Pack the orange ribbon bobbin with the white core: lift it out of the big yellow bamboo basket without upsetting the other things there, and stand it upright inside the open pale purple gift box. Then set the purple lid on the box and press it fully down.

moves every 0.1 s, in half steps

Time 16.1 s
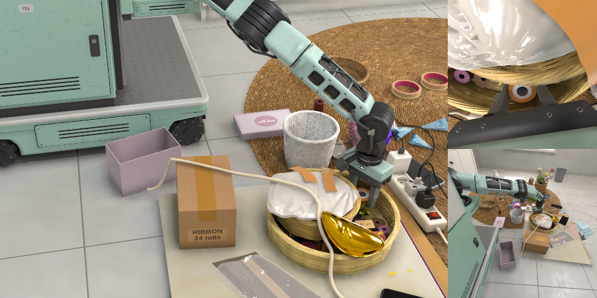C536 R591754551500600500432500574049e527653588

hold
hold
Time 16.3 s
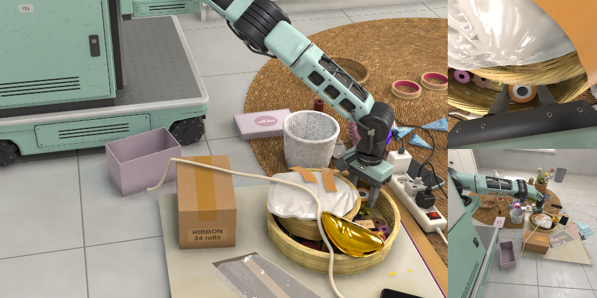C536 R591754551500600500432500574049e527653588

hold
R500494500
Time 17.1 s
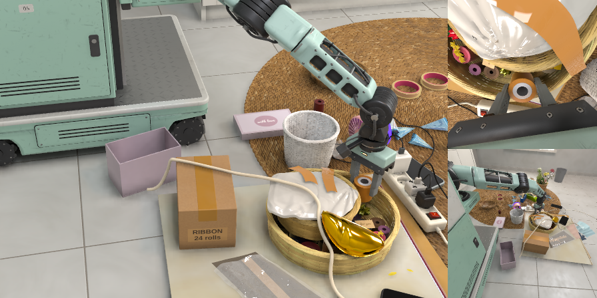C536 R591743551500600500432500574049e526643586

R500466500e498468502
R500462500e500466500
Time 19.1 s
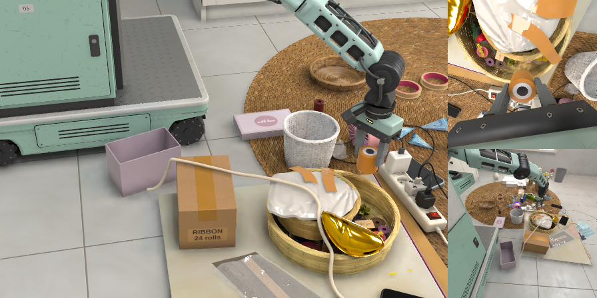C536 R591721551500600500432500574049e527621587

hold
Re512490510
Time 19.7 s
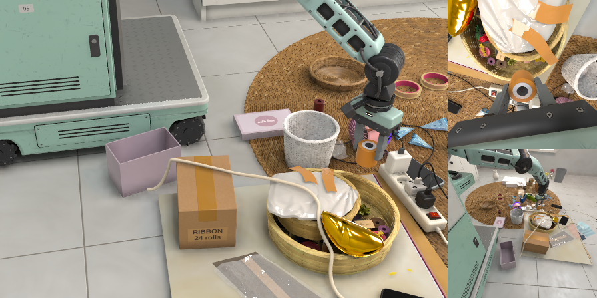C536 R590716551500600500430500572049e528612587

R456464511500490500500
R438476515500486500500
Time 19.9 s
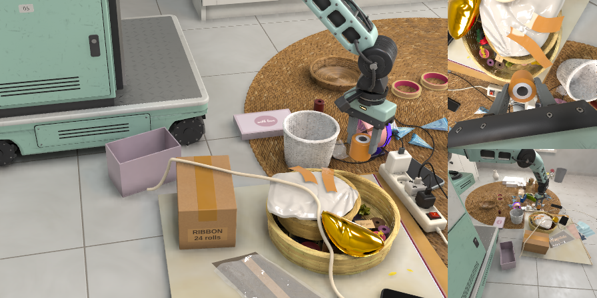C536 R585713553500600500427500569049e525604583

R422490521500482500500
R410496524500480500500
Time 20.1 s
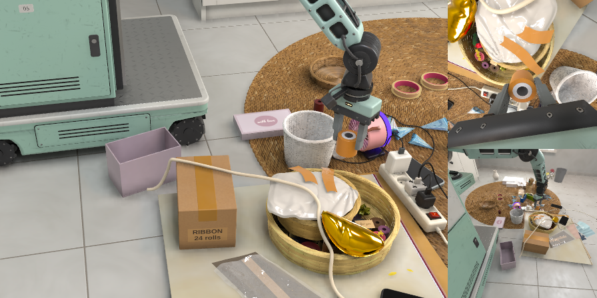C536 R576713555500600499423500563049e521596580

R402498526502476500500
R395498528502472500500
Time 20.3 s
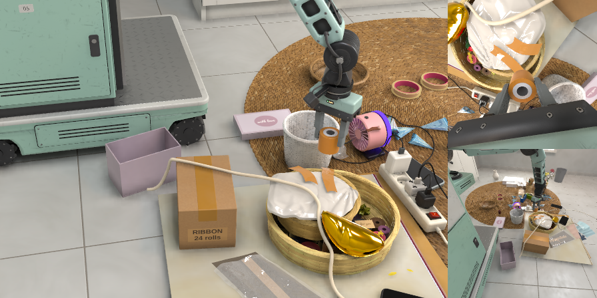C536 R565713558500600500417500556049e516589577

R391498528500468500500
R389500528500466500500
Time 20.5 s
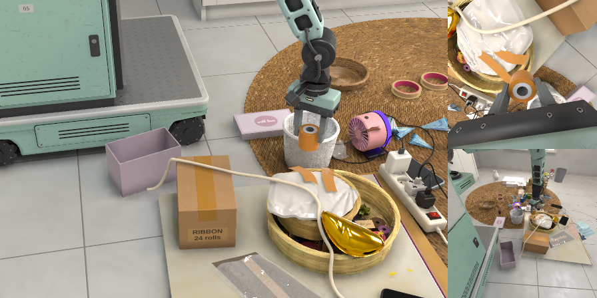C536 R554713561501600499411501545049e511583576

R391500528500466502500
R389500530500464502500
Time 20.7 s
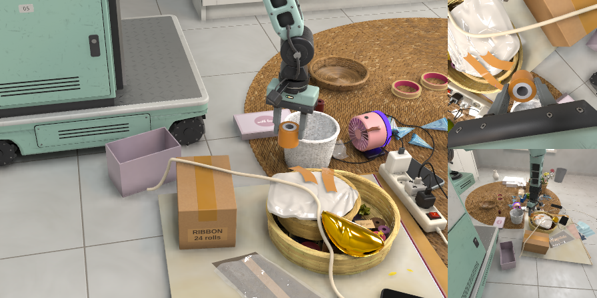C536 R542713564500600499406500534049e507578575

R391498528502462500500
R391500528502462500500
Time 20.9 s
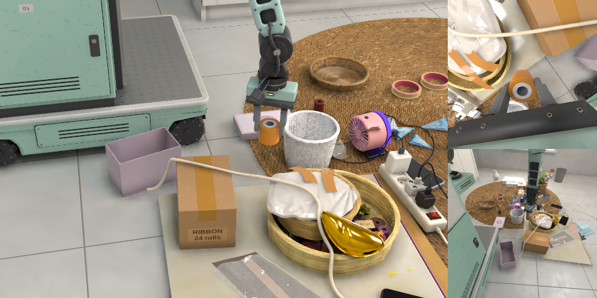C536 R530713567500600500402500520049e504574575

R389502528500462500500
R391502532500464502500
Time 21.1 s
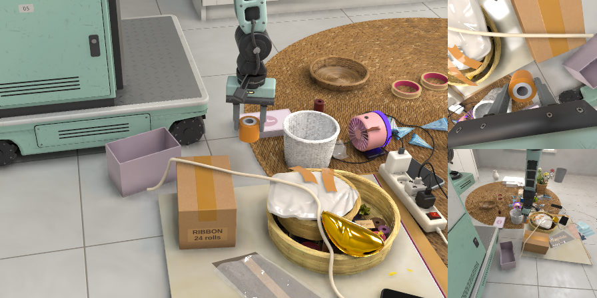C536 R519714570501600500400501506049e505571576

R391500530500464502500e595498560
R389500530500464500500e593520556
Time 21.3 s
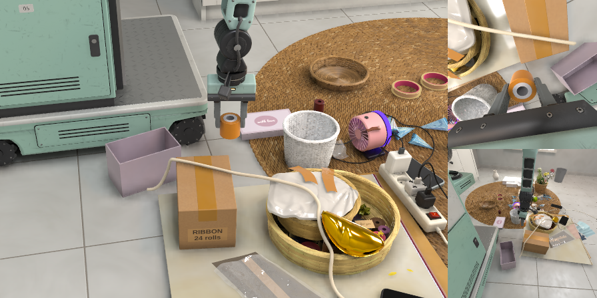C536 R507714573500600500400500492049e515570582

R388498526500466500500
R390498524498468500500
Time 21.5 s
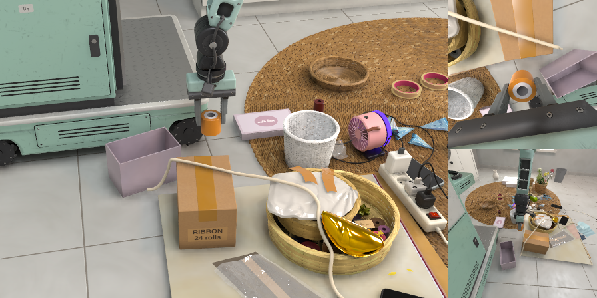C536 R495714576500600501402500480049e522574586

R390500526498468500500
R391500528500470502500
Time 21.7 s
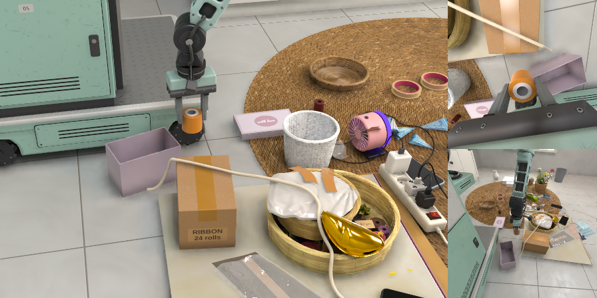C536 R483714579500600500405500469049e525580587

R391502528500474502500
R391502528500476500500
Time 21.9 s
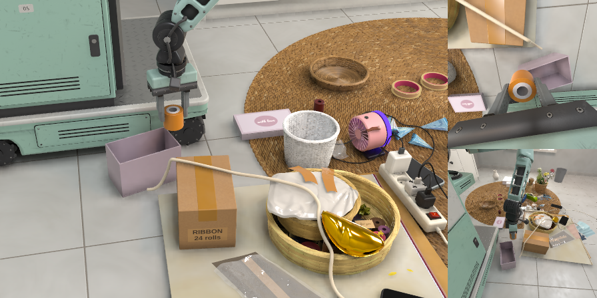C536 R472714582500600500408500460049e524586584

R398514526500480500500
R414532522500486500500e459578463
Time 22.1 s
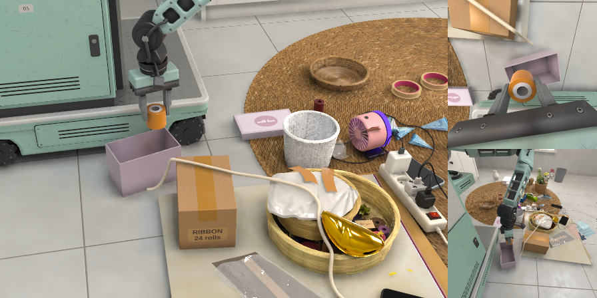C536 R462716585500600500411500454049e521594581

R442542515500492500500
R470544509
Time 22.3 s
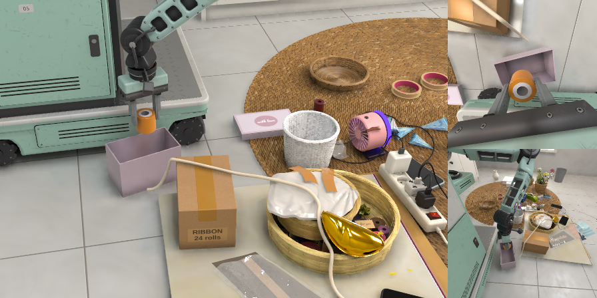C536 R456721586500600500412500452049e517602577

R490532504
R498514502
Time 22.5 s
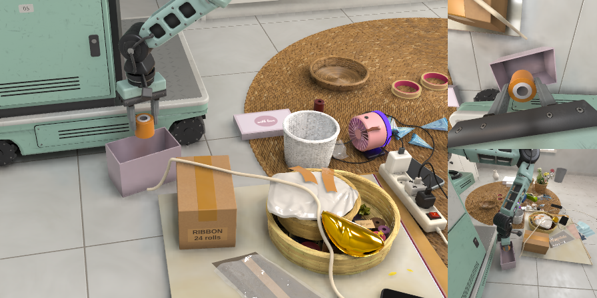C536 R456724586500600500412500452049e516606577

hold
hold
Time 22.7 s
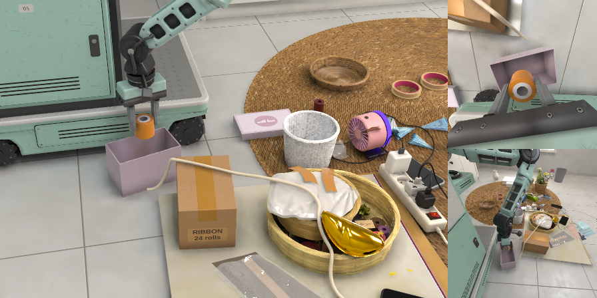C536 R456724586500600500412500452049e516607577

hold
hold
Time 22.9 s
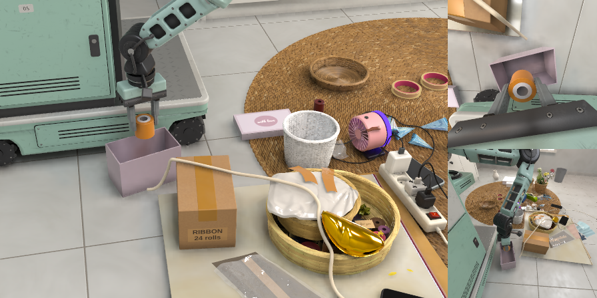C536 R456724586500600500412500452049e516607577

hold
hold
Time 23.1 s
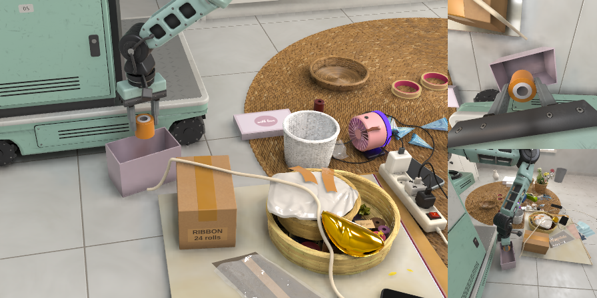C536 R456724586500600500412500452049e516606577

hold
R498516496
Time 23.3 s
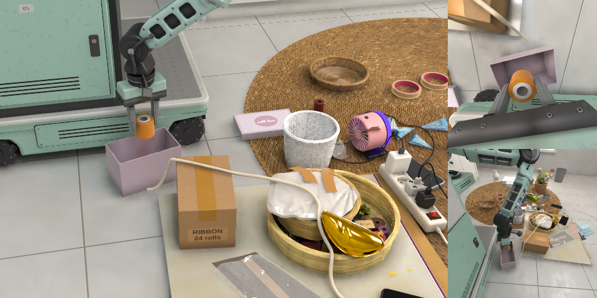C536 R456725586500600500412500452049e516606577

R496536492498498500500
R494556494
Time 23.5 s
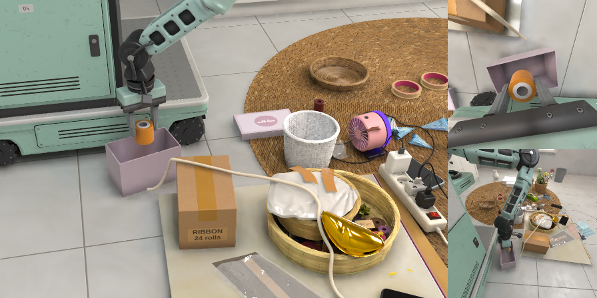C536 R455730585500600500413500451049e516610577

R496566496
R500576498
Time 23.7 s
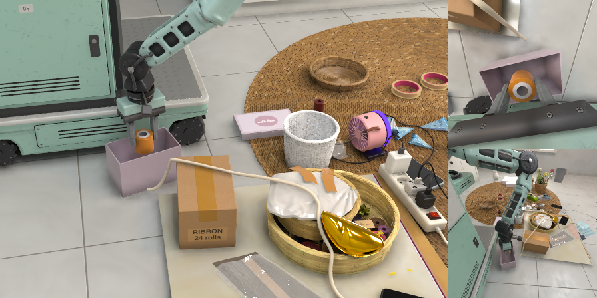C536 R455738585500600500413500451049e515617577

R500576500e484562504
R500574500e482558504
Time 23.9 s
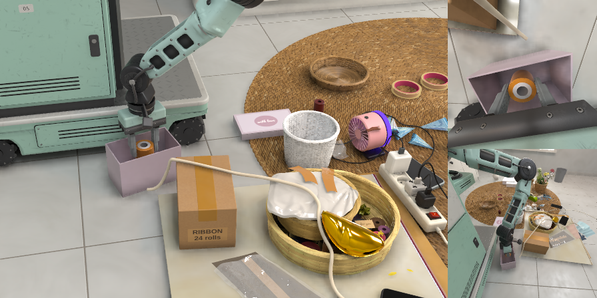C536 R455746585500600500413500451049e513623578

R500570500
R500556500
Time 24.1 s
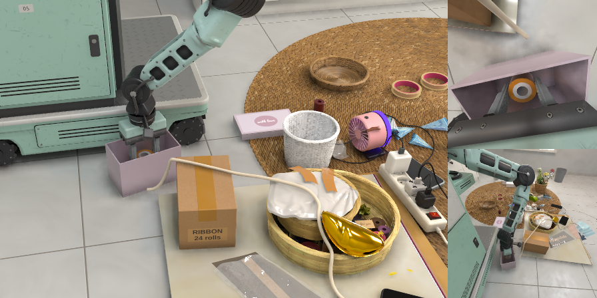C536 R455753585500600500413500451049e511629579

R500542500
R500530500
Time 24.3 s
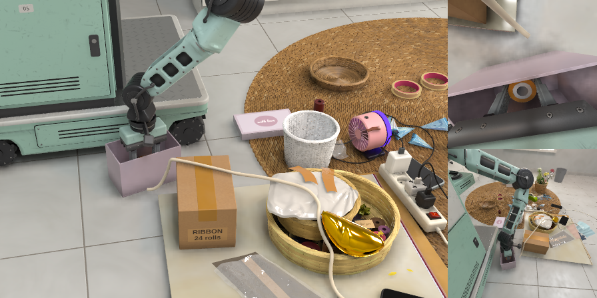C536 R455758585500600500413500451049e510633580

R500522500500500500518
hold
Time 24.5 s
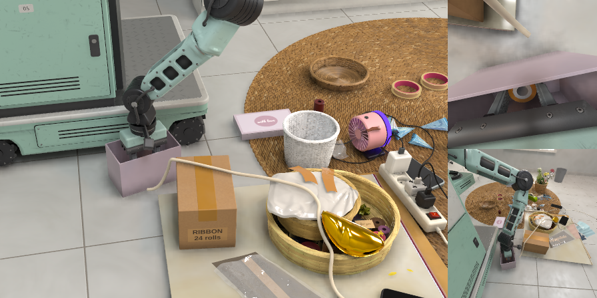C536 R455759585500600500413500451049e510635580

R500504500
hold
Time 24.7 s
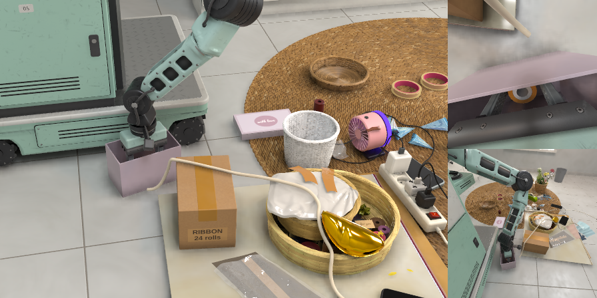C536 R455760585500600500413500451067e510636580

hold
hold
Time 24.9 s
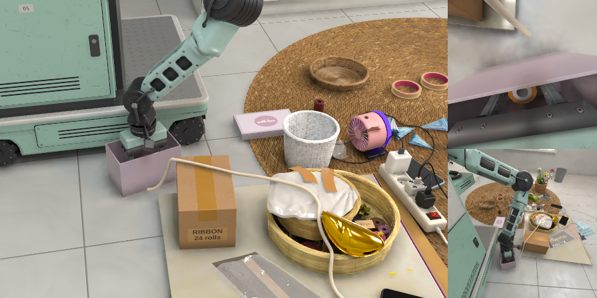C536 R455760585500600500413500451067e510636580

R500476500
R500450500e510460490
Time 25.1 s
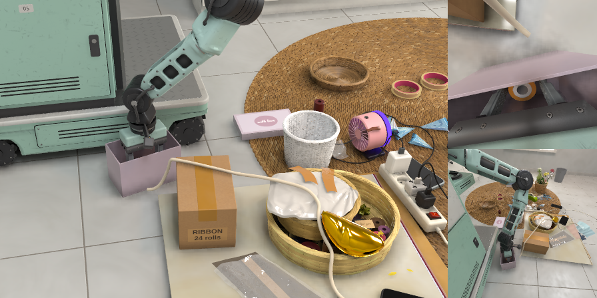C536 R455757585500600500413500451067e510635580

R500422498e514438486
R500406500500500500540e516426486
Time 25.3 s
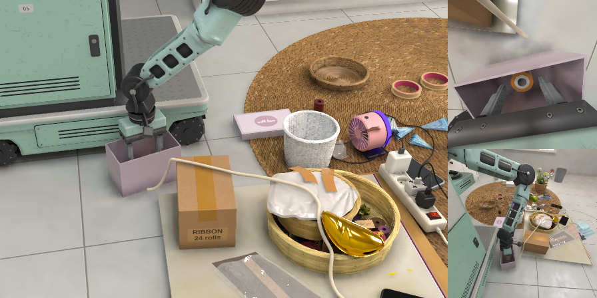C536 R455748585500600500413500451067e512628579

R500396500500502500540
R502390502500504500540
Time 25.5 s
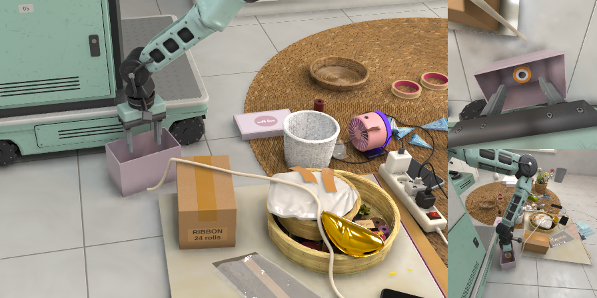C536 R455737585500600499412499452081e514620577

R508390506500514500540
R520396516500526500513
